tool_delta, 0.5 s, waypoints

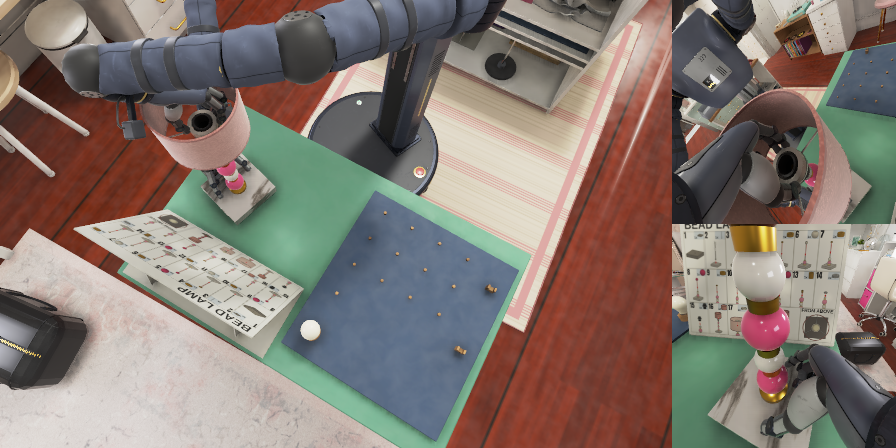R -264 1038 442, 45 81 -38, -64 0 -76, 59, tips 16 -3 124, 15 97 126, 6 43 75, -10 41 66, -22 39 59. L -253 727 431, 0 100 0, -89 0 -45, 49, tips 15 -14 124, 24 -79 125, 6 -79 125, -10 -43 56, -22 -41 51. Base. Camera 1081, 0 95 30, 100 0 0

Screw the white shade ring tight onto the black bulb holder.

R491498509500499500485t489505500i499500500m500500500r500500500l500500500 L500502498500500452508t500504500i500496500m500496500r500501500l500501501 B500500500
